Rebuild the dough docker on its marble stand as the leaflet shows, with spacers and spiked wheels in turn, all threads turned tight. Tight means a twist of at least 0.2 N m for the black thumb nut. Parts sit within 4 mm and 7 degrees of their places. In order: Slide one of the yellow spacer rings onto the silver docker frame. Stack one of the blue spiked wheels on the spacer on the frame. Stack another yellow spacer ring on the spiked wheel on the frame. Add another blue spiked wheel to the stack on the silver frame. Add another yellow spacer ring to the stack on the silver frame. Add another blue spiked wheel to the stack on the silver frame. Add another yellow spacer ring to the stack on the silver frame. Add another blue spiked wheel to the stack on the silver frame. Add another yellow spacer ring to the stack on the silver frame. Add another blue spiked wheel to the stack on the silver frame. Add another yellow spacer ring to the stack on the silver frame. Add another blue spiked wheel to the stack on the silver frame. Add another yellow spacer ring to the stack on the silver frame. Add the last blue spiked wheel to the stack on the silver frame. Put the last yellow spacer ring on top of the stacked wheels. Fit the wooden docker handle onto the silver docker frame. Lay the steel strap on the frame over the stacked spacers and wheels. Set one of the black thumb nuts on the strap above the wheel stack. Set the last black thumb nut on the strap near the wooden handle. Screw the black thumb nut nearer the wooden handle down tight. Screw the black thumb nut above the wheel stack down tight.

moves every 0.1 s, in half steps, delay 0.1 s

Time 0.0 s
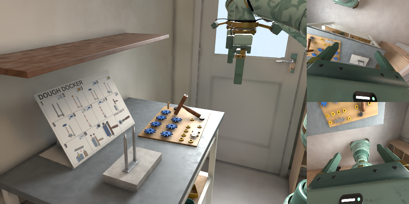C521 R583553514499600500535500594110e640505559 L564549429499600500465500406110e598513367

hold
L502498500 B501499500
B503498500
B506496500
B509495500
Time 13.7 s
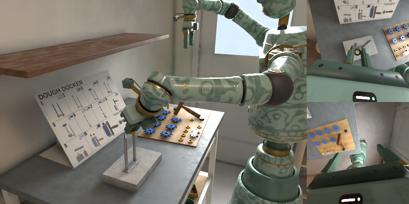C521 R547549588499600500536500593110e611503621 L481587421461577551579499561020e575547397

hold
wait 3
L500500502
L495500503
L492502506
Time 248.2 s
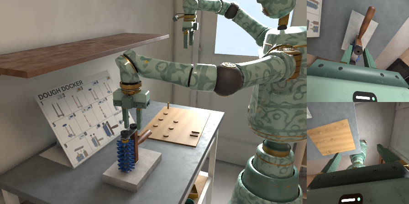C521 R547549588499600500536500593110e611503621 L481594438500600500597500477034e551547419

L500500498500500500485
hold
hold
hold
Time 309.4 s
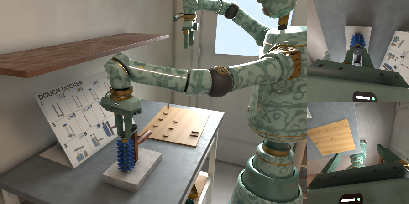C521 R547549588499600500536500593110e611503621 L475595425501600500433501574023e547551427

L502498500500568502500
L502498500502568500500
L500498500500564500500
L500498500500542500500
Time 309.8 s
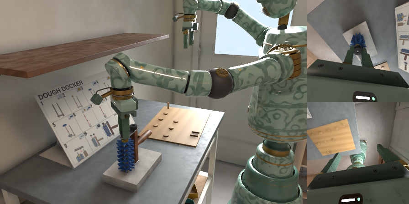C521 R547549588499600500536500593110e611503621 L475595425500600500473500596023e547552426

hold
hold
hold
L502498500500504500519
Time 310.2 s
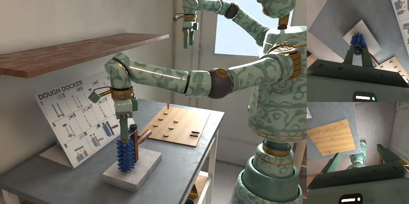C521 R547549588499600500536500593110e611503621 L475595425500600500480500598023e547553426

hold
hold
L500500500500500500500
L500492500
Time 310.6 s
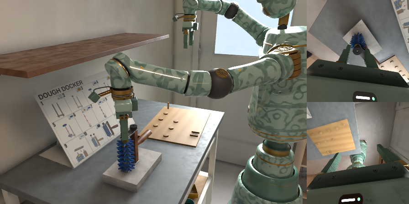C521 R547549588499600500536500593110e611503621 L475595425500600500482500598042e547553426

L502480500
L506462499
L514444495
L527428488
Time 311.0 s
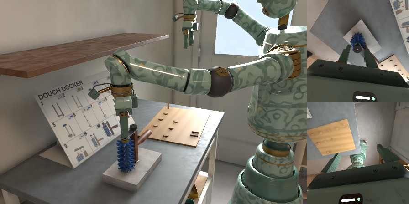C521 R547549588499600500536500593110e611503621 L476590425500600500482500598042e547550426

L544424479
L553426475
L557432474
L553446477e540464452
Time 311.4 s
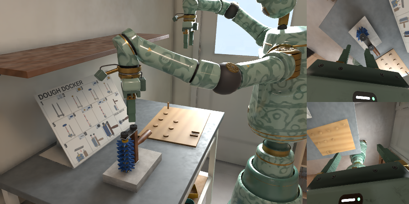C521 R547549588499600500536500593110e611503621 L486573420499600499482500598042e554545416

L539464484e530470466
L523480491e516482483
Le505492495
hold
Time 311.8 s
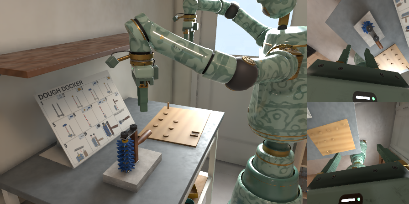C521 R547549588499600500536500593110e611503621 L491567418499600499482500598042e558541411

hold
hold
hold
hold
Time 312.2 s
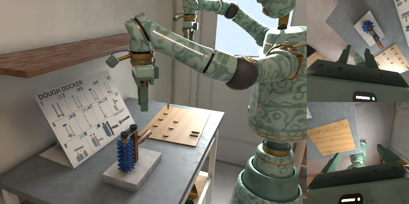C521 R547549588499600500536500593110e611503621 L491567418500600500482500598042e558540411

hold
hold
hold
hold
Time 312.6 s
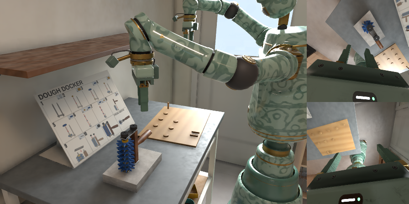C521 R547549588499600500536500593110e611503621 L491567418500600500482500598042e558540411

done
